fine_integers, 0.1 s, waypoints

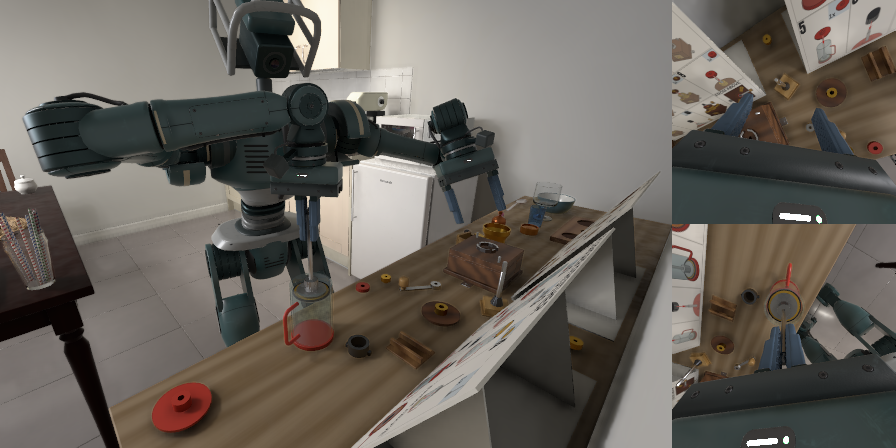R 388 -63 222, 1 1 -100, -67 -74 -1, 7. L 458 298 218, 47 8 -88, -41 -87 -29, 80. Base. Camera 864 -290 446, -80 47 -37, 51 86 0
38771,-6328,22157,-29229,11278,-108,714,45784,29816,21765,-27790,7080,-6564,8018,0,0,0

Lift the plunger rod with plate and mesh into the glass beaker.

38776,-6330,19057,-29211,11373,-38,13,45832,29833,21724,-27836,7014,-6617,8018,-54,-12,0
